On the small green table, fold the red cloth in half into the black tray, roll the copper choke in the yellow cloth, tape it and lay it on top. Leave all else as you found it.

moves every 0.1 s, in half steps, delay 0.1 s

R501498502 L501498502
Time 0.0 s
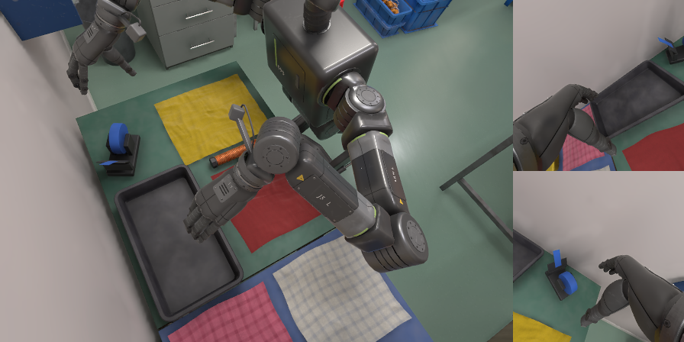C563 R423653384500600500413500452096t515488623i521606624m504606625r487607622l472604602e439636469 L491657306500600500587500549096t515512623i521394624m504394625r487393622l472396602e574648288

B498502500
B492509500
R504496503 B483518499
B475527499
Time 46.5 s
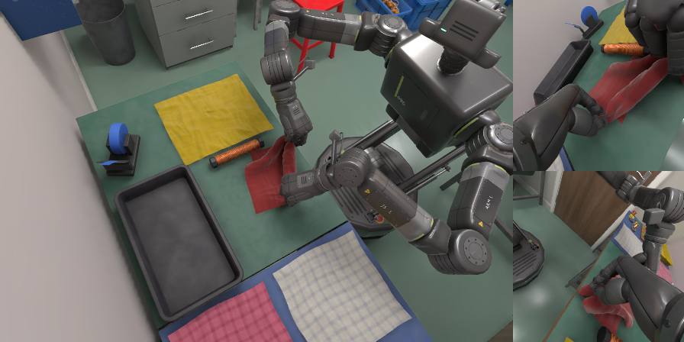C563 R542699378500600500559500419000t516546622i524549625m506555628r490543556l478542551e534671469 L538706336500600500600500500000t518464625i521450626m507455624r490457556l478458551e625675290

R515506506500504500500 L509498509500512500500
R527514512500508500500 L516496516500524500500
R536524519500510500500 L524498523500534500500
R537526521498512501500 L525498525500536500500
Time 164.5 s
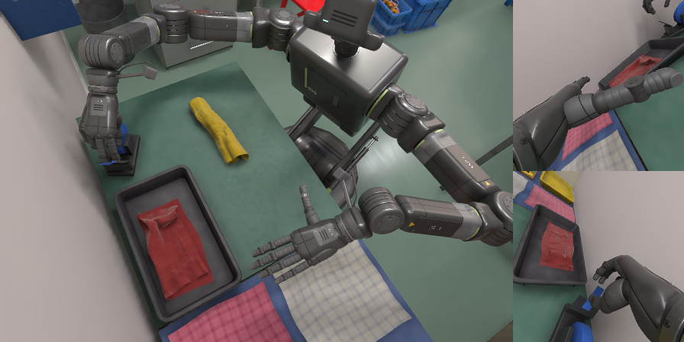C563 R426676350494598480498480402030t515525625i524569626m507569625r490540566l478540559e450665451 L531684292468594487587534534096t622497533i527356597m505347602r482355597l460375582e645663306

R477486483506496503500
hold
R499498503501500502500
R502498504
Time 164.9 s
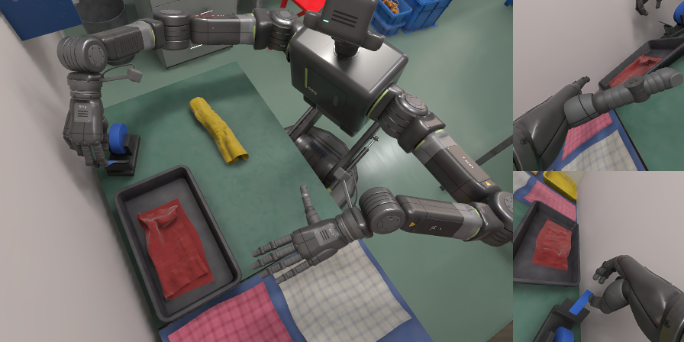C563 R421673345493599485503485401030t515525625i524569626m507569625r490540566l478540559e453660439 L531684292468594487587535534096t622497533i527356597m505347602r482355597l460375582e645663306

hold
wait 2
R500498504
hold
hold
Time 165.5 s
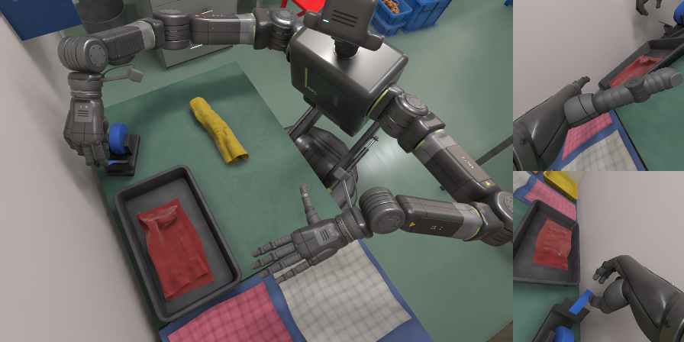C563 R421673345492599485503486401030t515525625i524569626m507569625r490540566l478540559e453660439 L531684292468594487587535534096t622497533i527356597m505347602r482355597l460375582e645663306

hold
R499512503
R499528503e497512506
R498538501e497516511
R497538499
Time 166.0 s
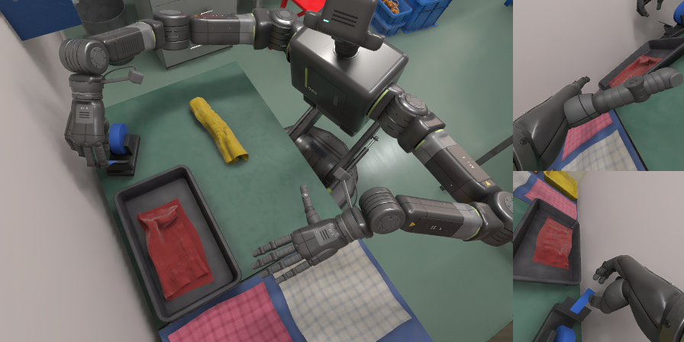C563 R421674345492599485503486401030t515525625i524569626m507569625r490540566l478540559e453661440 L531684292468594487587535534096t622498532i527356597m505347602r482355597l460375582e645663306

R498536496
R499530498
R500518500
hold
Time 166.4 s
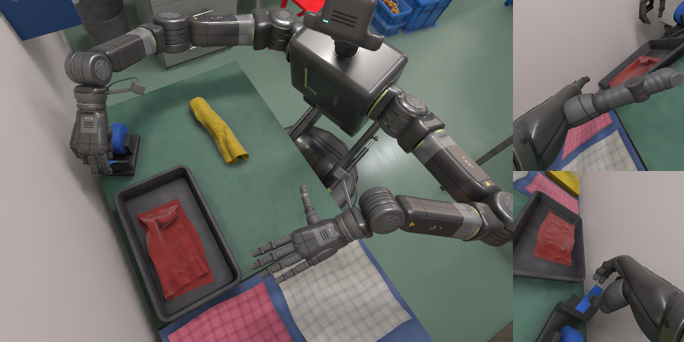C563 R420683345492599485503486401030t515525625i524569626m507569625r490540566l478540559e452665441 L531684292468594487587535534096t622498532i527356597m505347602r482355597l460375582e645663306

hold
hold
Rt500507500i500494500m500495500
hold
Rt500506500i500494500m500495500
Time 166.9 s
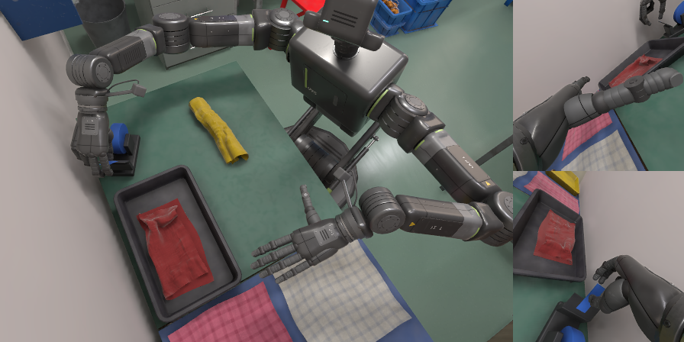C563 R420684345492599485503486401027t515526625i524568626m507568625r490540566l478540559e452665442 L531684292468594487587535534096t622498532i527356597m505347602r482355597l460375582e645663306

Rt500505500i500494500m500495500
Rt500505500i500494500m500495500
Rt500505500i500494500m500494500
Rt500505500i500494500m500494500
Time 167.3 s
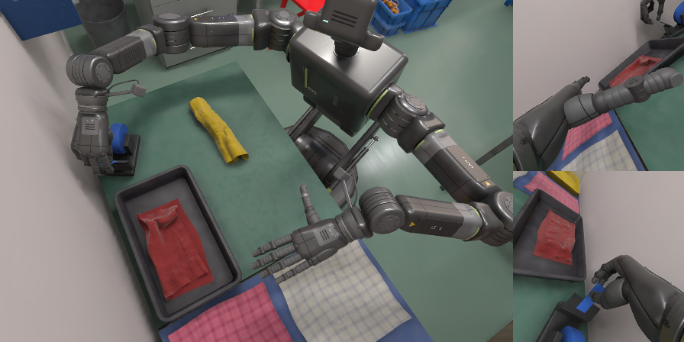C563 R420684345492599485503486401012t515534625i524560626m507561626r490540566l478540559e452665442 L531684292468594487587535534096t622498532i527356597m505347602r482355597l460375582e645663306

Rt500505500i500494500m500494500
Rt500505500i500493500m500494500
Rt500506500i500493499m500494500
Rt500506500i499494499m500494500
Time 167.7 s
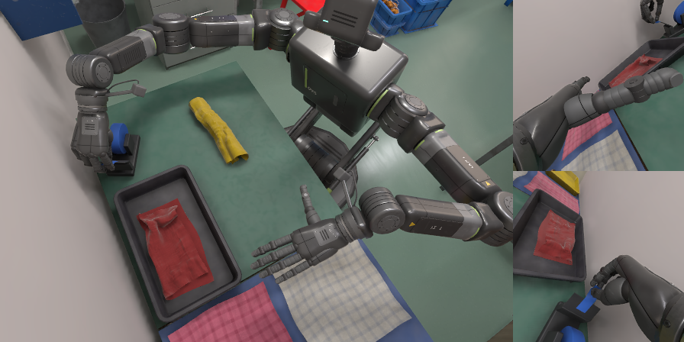C563 R420684345492599485503486401000t515540625i524553626m507554626r490540566l478540559e452665442 L531684292468594487587535534096t622498532i527356597m505347602r482355597l460375582e645663306

R500496504t500506499m499494499
Rt501506498m499496498
R501494506t501512496i498494498m499492496r500500498l501500499
R501494506t502517494i498492497m499490495r500500497l501500497
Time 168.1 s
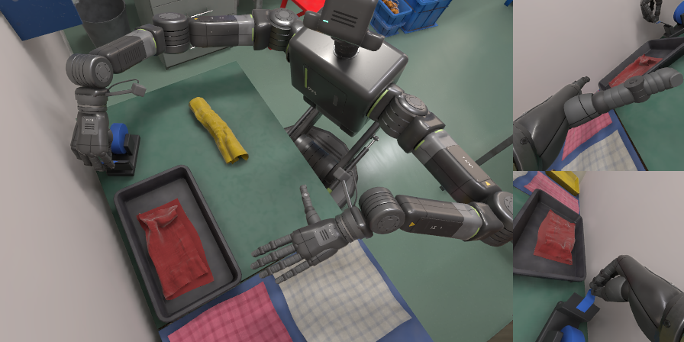C563 R420684345492599485503486401000t514540626i524549625m507551627r490540566l478540559e452665442 L531684292468594487587535534096t622498532i527356597m505347602r482355597l460375582e645663306

R500494509r500500497
Rt502517495r500500497l501500498
R501496506r500500497l501500498
R501496506r500500497l500500498
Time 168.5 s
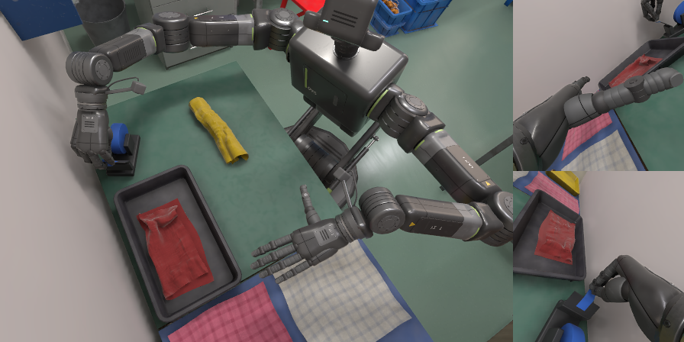C563 R420683346492599485503486401000t515542625i524544624m507551627r490540562l479540556e452665443 L531684292468594487587535534096t622498532i527356597m505347602r482355597l460375582e645663306

Rr500500497l500500498
Rt502516494r500501497l500500498
Rl500501498
Rr500501498l500501498
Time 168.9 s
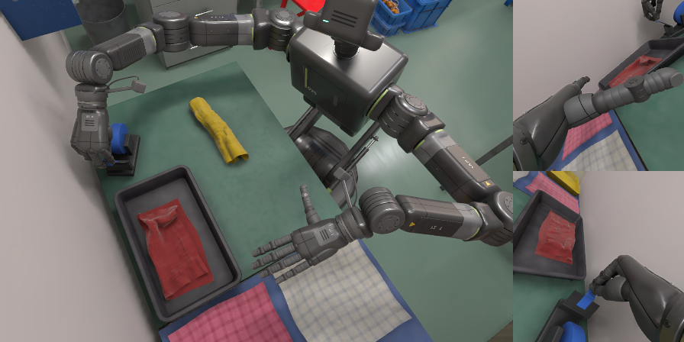C563 R420683346492599485503486401000t514542626i524545624m507551627r490540559l479540553e451665443 L531684292468594487587535534096t622498532i527356597m505347602r482355597l460375582e645663306

R501494502
R500482509r499501499l500501499
R502466517
R502452524r500502499
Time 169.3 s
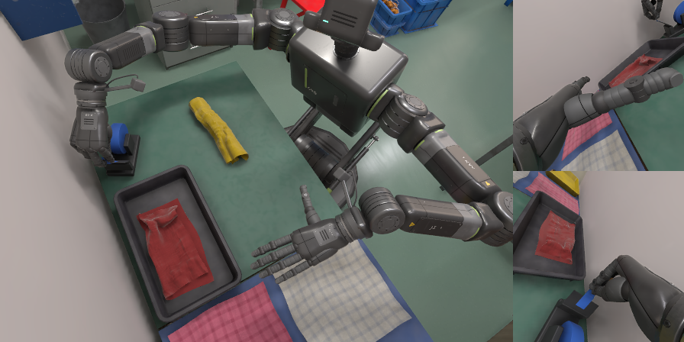C563 R420681347492599485503486401000t514542625i524545624m507551627r490541557l478541551e452665443 L531684292468594487587535534096t622498532i527356597m505347602r482355597l460375582e645663306

R503442526
R503438526
R501440527
R500448525
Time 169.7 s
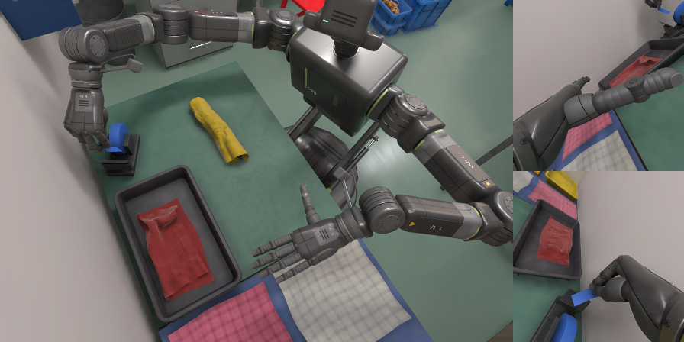C563 R420671352492599485503485401000t514542625i524545624m507551627r490543556l478542551e452661445 L531683292468594487587535534096t622498532i527356597m505347602r482355597l460375582e645663306

R500460521
R500476513
hold
hold
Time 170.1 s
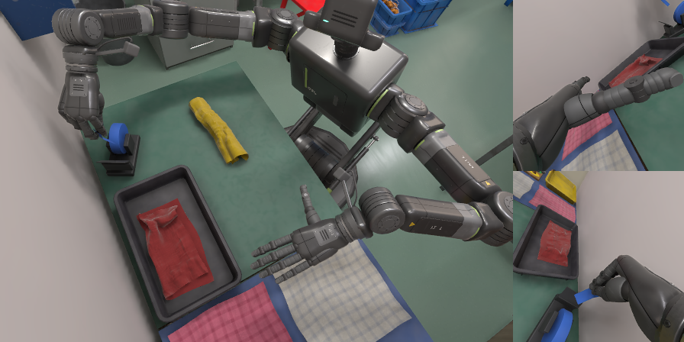C563 R420664355492599485503485401000t514542625i524545624m507551627r490543556l478542551e452657446 L531684292468594487587535534096t622498532i527356597m505347602r482355597l460375582e645663306

hold
R501488502
R501478502
R503472501e507480492
R504474503
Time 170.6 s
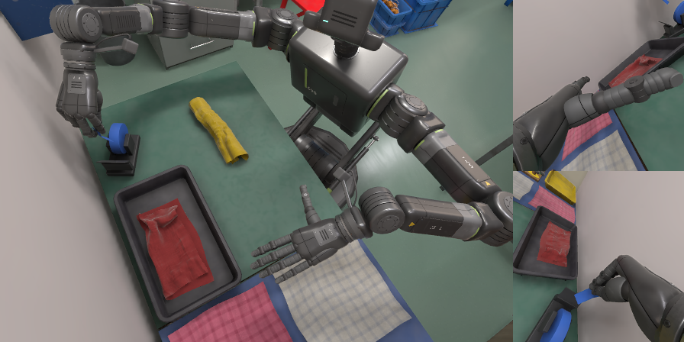C563 R420662355492599485503485401000t514542625i524545624m507551627r490543556l478542551e452656445 L531684292468594487587535534096t622498532i527356597m505347602r482355597l460375582e645663306

R504482503
R501492502
hold
hold
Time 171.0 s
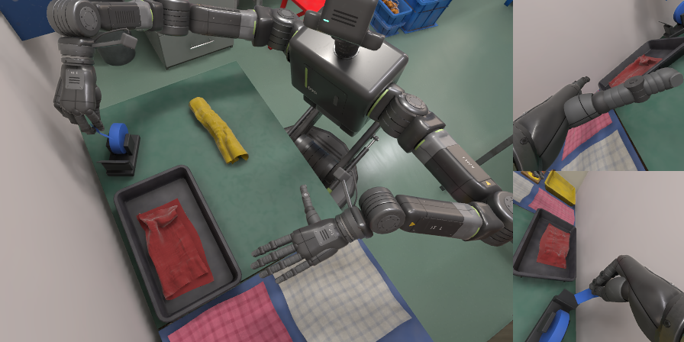C563 R420659355492599485503486401000t514542625i524545624m507551627r490543556l478542551e453653444 L531684292468594487587535534096t622498532i527356597m505347602r482355597l460375582e645663306

hold
B497500498
B488499493
B475499485
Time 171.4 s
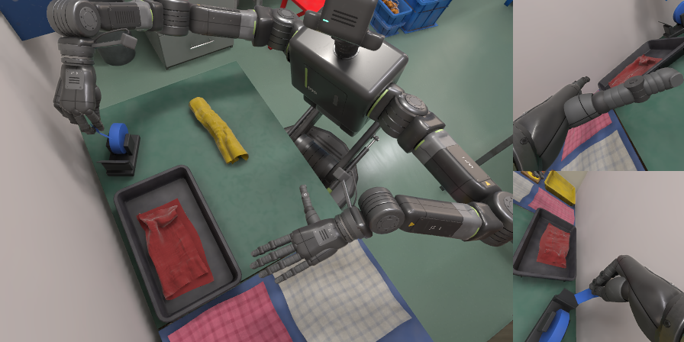C563 R420659355492599485503486401000t514542625i524545624m507551627r490543556l478542551e453653445 L531684292468594487587534534096t622498532i527356597m505347602r482355597l460375582e645663306

B462498477
B451498470
B444498465
B439499462
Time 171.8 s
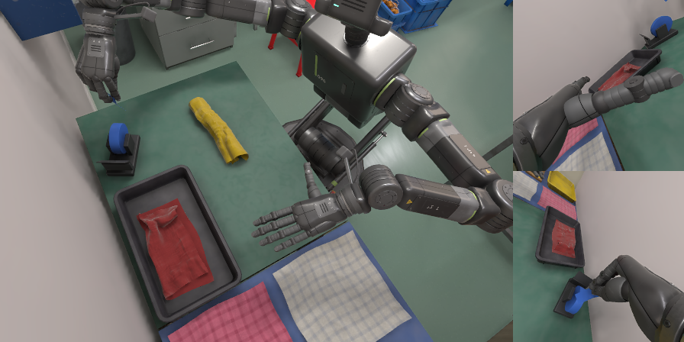C563 R425659377491599486497486401000t514542625i524545624m507551627r490543556l478542551e464653465 L532683307467594490589535529096t622498532i527356597m505347602r482355597l460375582e647663314

B435499460
B437498461
B440498462
B447499466
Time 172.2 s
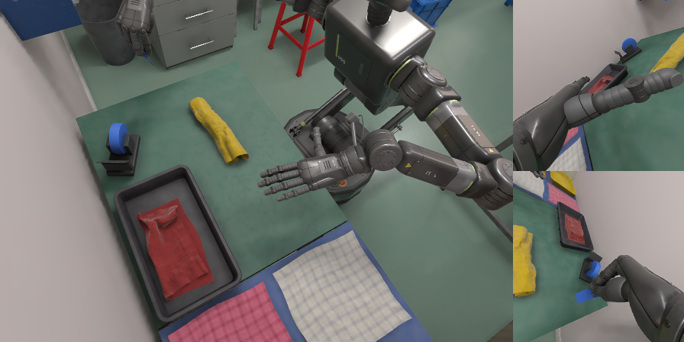C563 R440659420490599487484485402000t514542625i524545624m507551627r490543556l478542551e487653497 L537683337466594494592535517096t622498532i527356597m505347602r482355597l460375582e651663327

B454499472
B466499479
B479499487
B491499494
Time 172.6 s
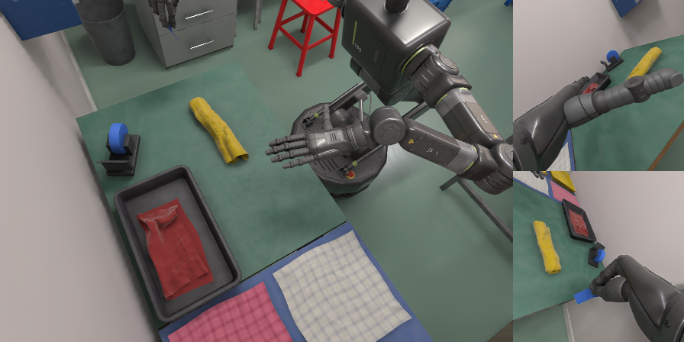C563 R452659445489599488476485404000t514542625i524545624m507551627r490543556l478542551e507653519 L542683354465594496593535510096t622498532i527356597m505347602r482355597l460375582e655663336

hold
hold
hold
hold
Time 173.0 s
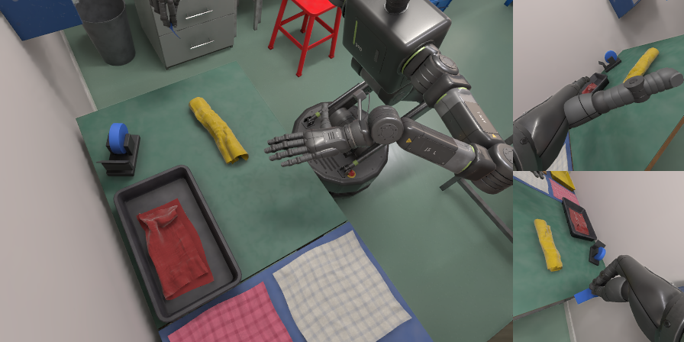C563 R452660445489599488476486404000t514542625i524545624m507551627r490543556l478542551e509653522 L541684354466594497594534509096t622498532i527356597m505347602r482355597l460375582e655663337

hold
hold
hold
hold
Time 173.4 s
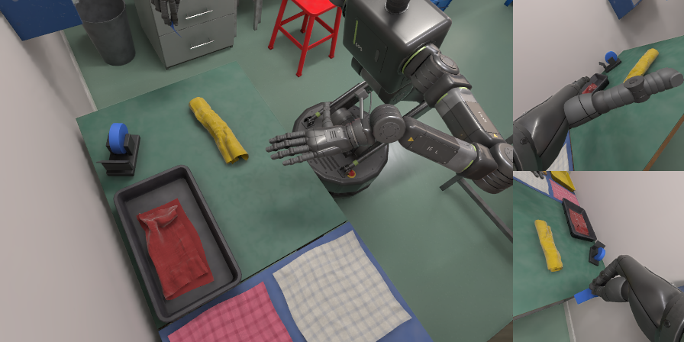C563 R452659446489599488476485404000t514542625i524545624m507551627r490543556l478542551e509653522 L542683355465594497593535509096t622498532i527356597m505347602r482355597l460375582e656663337

hold
hold
L491508512501502502500t501484508l500501501
L478520523499504503500t491448525
L462538539500508504500t467421536
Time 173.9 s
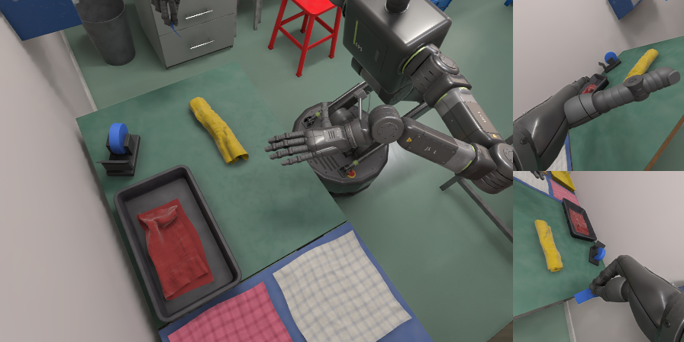C563 R452659446489599488476486404000t514542625i524545624m507551627r490543556l478542551e509653522 L541684355465594497593535509096t623495534i527356597m505347602r482355597l460375583e655663337

L452546549499512507500t435419532
L445554557500514509500t441447519l500499499
L443554558500512509500
L443556558499512507500t485492500
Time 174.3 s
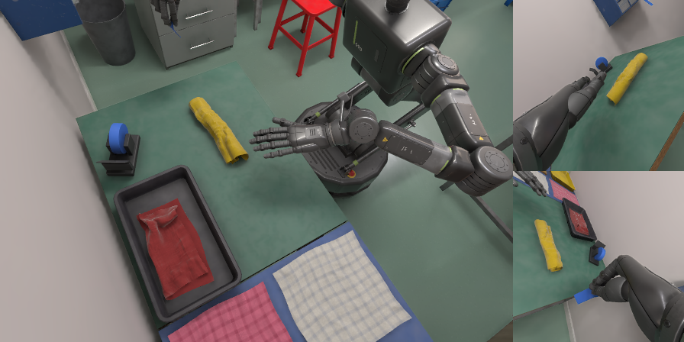C563 R452659446489599488476486404000t514542625i524545624m507551627r490543556l478542551e509653522 L532693364462592499592538502037t571404574i527356597m505347602r482355597l460377586e647665336

L443556558499512507500l499498498e433522502
L443556558500512509500
L444556556500512509500
L447554554502512508500
